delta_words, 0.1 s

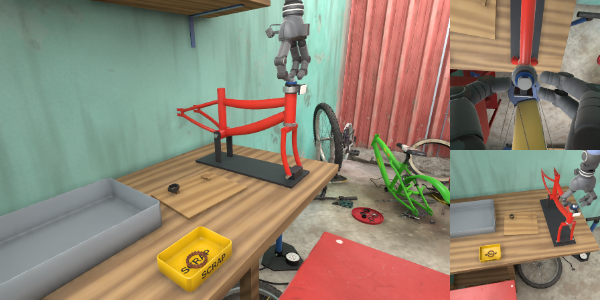R 205 52 832, 1 100 1, 63 -1 78, 44, tips 0 -34 158, 15 33 160, -15 33 160. Base. Camera 1169, -1 32 95, 100 4 0

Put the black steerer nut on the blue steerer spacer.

R right 1 up 32 near 2 tipaway 0 open 1t500500500i500501500m500500500 B500500500
